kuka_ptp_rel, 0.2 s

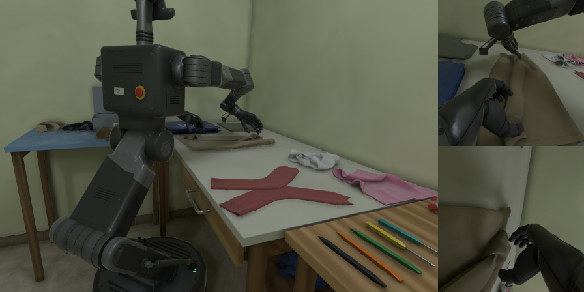R joints 89 12 -119 56 -120 99 -122, 563 -280 855, -49 -64 -59, 84 -52 -14, 63, tips 15 8 124, 21 86 125, 4 86 125, -12 86 121, -28 88 109. L joints 76 43 -100 103 113 -22 14, 398 -5 860, -46 -59 -67, -80 59 3, 63, tips 15 -8 124, 21 -85 125, 4 -86 125, -13 -86 121, -28 -88 109. Torso joints 281. Base. Camera -771 -694 1139, 87 41 -26, 43 -90 4

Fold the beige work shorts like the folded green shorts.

R: PTP_REL {A1 0.08, A2 -0.09, A3 0.19, A4 -0.26, A5 0.06, A6 -0.25, A7 -0.03}
R: GRIP(62.5)
L: PTP_REL {A1 0.49, A2 0.04, A3 -0.22, A4 -0.03, A5 -0.32, A6 -0.15, A7 0.33}
L: GRIP(63.1)
